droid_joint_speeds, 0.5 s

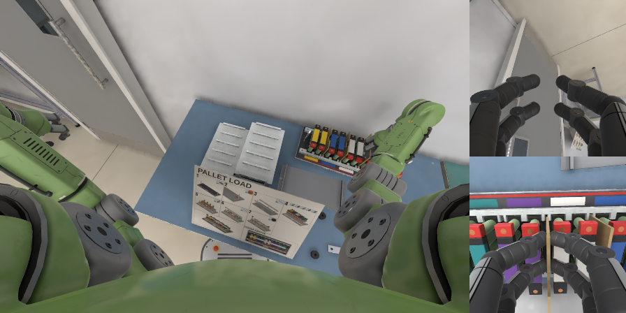R joints 43 35 11 54 136 125 24, 484 -575 124, 0 0 -100, 37 93 0, 0, tips 18 -6 145, 18 8 146, -18 7 146, -18 -6 146. L joints 47 -11 71 87 112 161 14, 399 519 384, 38 32 -87, -65 76 0, 17, tips 18 16 146, 18 -17 147, -18 -17 146, -18 16 146. Torso joints 847. Base. Head 0 62. Camera 98 -1 825, 47 0 -88, 0 -100 0

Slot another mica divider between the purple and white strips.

[0.02, 0.02, -0.05, -0.02, 0.08, -0.09, 0.02, 1.00, 0.000, 0.000, 0.000, 0.000, 0.000, 0.000, 0.000, 0.000, 0.000, 0.000, 0.000, 0.000, 0.00, 0.00, 0.00, 0.00, 0.00, 0.00, 0.00, 0.87, 0.000, 0.000, 0.000, 0.000, 0.000, 0.000, 0.000, 0.000, 0.000, 0.000, 0.000, 0.000, 0.000, 0.000, 0.000, 0.000, 0.00, 0.00]
